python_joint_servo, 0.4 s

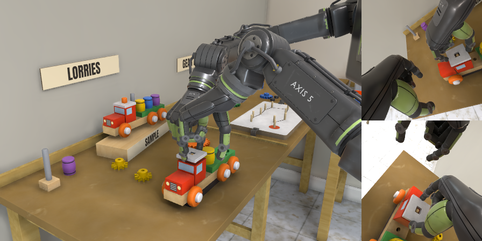R joints 73 17 -84 88 66 -54 12, 494 74 918, -1 -1 -100, 50 87 -1, 32, tips 16 13 124, 15 75 125, 6 45 62, -10 43 56, -22 42 51. L joints 42 47 -39 121 47 -84 33, 468 185 972, -1 0 -100, -95 32 1, 36, tips 15 -11 124, 15 -82 125, 7 -43 74, -10 -40 66, -22 -39 60. Torso joints 455. Base. Camera 463 780 1244, 7 -94 -34, -100 -8 1
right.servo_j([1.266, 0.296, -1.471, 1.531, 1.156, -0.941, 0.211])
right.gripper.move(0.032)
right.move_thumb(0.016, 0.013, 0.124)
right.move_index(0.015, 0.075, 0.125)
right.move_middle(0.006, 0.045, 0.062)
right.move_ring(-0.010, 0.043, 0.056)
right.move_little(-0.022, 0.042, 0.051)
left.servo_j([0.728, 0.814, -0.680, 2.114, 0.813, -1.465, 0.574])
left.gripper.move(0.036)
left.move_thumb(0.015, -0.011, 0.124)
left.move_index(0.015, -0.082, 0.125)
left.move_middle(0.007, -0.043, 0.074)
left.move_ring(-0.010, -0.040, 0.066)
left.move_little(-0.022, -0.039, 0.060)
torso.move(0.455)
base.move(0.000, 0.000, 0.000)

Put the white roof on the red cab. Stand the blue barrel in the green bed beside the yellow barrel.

right.servo_j([1.249, 0.294, -1.477, 1.524, 1.142, -0.927, 0.209])
right.gripper.move(0.017)
right.move_thumb(0.015, 0.025, 0.122)
right.move_index(0.016, 0.064, 0.123)
right.move_little(-0.021, 0.042, 0.051)
left.gripper.move(0.037)
left.move_little(-0.021, -0.039, 0.060)
